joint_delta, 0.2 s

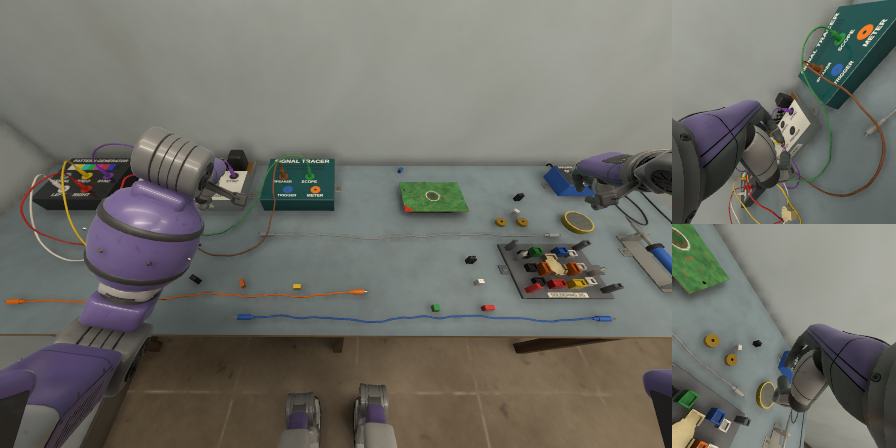R joints 46 86 -34 101 44 -51 21, 481 -546 957, 0 -47 -88, 100 0 0, 7, tips 17 31 107, 18 63 108, 6 43 74, -10 40 66. L joints 44 28 -16 126 -1 -106 7, 480 278 956, 0 47 -88, -100 0 0, 7, tips 18 -31 107, 18 -63 108, 6 -43 74, -10 -40 66. Torso joints 451. Base. Head 0 55. Camera 150 -1 1325, 57 0 -82, 0 -100 0

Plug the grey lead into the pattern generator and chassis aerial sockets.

R500500500500500500500499t500500500i500500500m500500500r500500500 Lt500500500i500500500m500500500r500500499 B500486500
